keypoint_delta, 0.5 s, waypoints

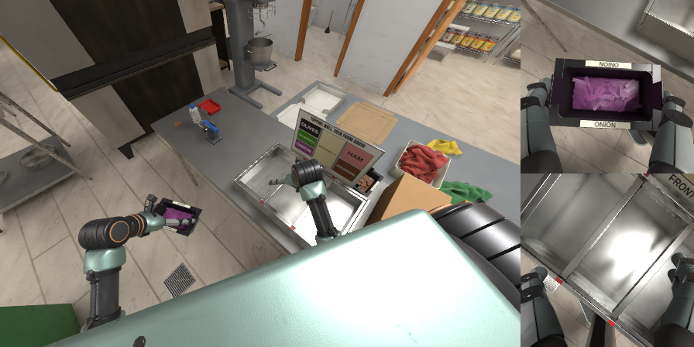R 137 635 372, 1 92 39, 100 -1 -1, 126, tips 0 -92 135, 12 91 136, -12 91 135. L -319 609 225, 15 85 50, 96 0 -28, 126, tips 0 83 141, 12 -81 142, -12 -83 141. Base. Camera 1689, 0 83 55, 100 0 0

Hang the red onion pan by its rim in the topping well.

R521489449470482487458484569i500500500m500500500 L499506498499501501499501500t500475509i500521507m500521508 B500500500
